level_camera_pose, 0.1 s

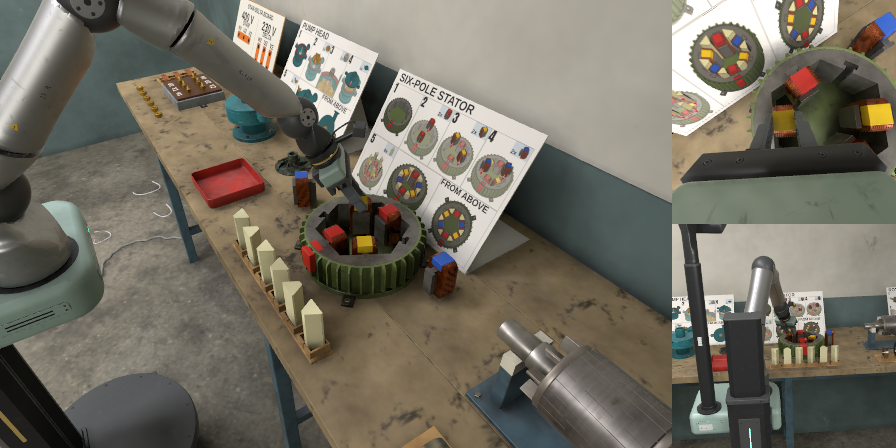R 33 558 787, 52 86 1, 2 0 -100, 30. Camera 656, -2 62 79, 100 3 0
R508640447552586501502500400030

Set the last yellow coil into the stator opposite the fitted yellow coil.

R508640447552586501502500400045
